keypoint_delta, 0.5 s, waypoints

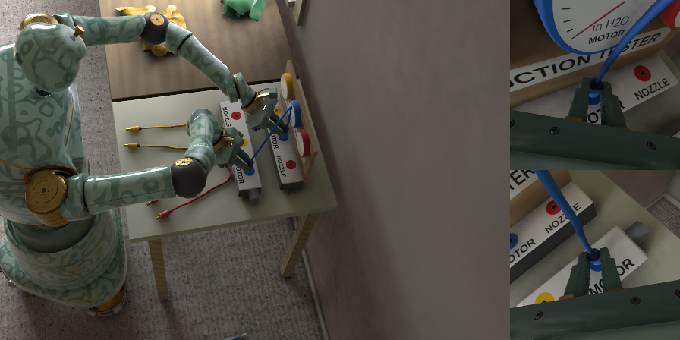R 120 1576 852, 67 72 -19, -28 1 -96, 15. L 226 1575 977, 74 60 -29, -38 2 -93, 15. Base. Camera 1652, 8 88 47, 100 -9 0

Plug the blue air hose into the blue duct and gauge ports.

R502513497493505488501504517 L501517499503504515491505486 B500500500
